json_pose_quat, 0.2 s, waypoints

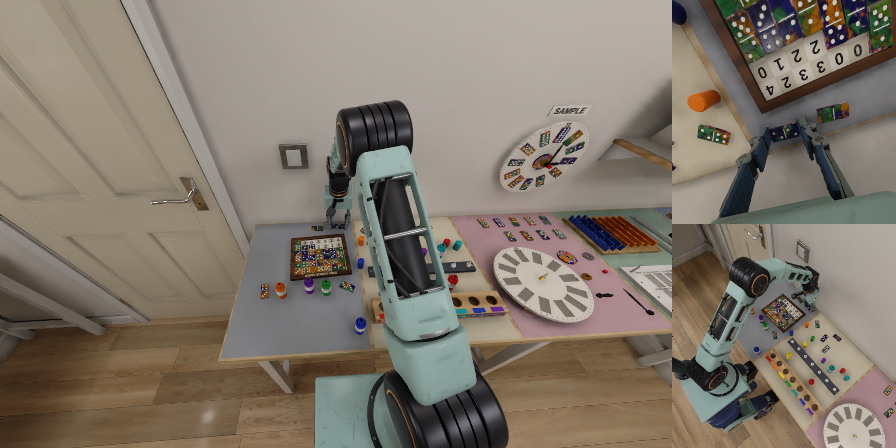R 624 89 873, 13 -1 -99, 8 100 0, 47. Base. Head -3 45. Camera 1 131 1499, 71 -4 -71, -5 -100 0
{"arm": {"position": [0.624, 0.089, 0.873], "rotation": [0.063, 0.039, 0.997, -0.001], "gripper": 0.047}, "base": [0.000, 0.000, 0.000], "head": [-0.053, 0.785]}

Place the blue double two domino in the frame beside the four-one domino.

{"arm": {"position": [0.624, 0.090, 0.883], "rotation": [0.063, 0.039, 0.997, 0.000], "gripper": 0.045}}
